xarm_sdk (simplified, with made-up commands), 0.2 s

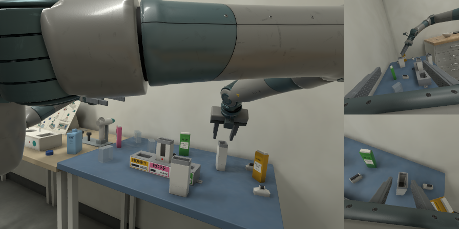R 728 -400 937, 68 15 -72, 21 -98 0, 57. L 702 146 1040, 3 -100 -9, -99 -2 -10, 128. Base. Camera -88 -473 1130, 92 35 -14, 37 -93 7
right.set_servo_cartesian([728.0, -400.1, 937.1, -179.8, -44.0, 11.8])
right.set_gripper_position(377)
left.set_servo_cartesian([702.5, 145.7, 1040.0, -131.3, -82.5, -137.3])
left.set_gripper_position(850)
base.move(0.0, 0.0, 0.0)

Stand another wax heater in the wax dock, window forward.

right.set_servo_cartesian([732.5, -407.7, 931.6, -180.3, -44.0, 14.4])
left.set_servo_cartesian([702.5, 145.9, 1039.7, -130.5, -82.5, -138.0])
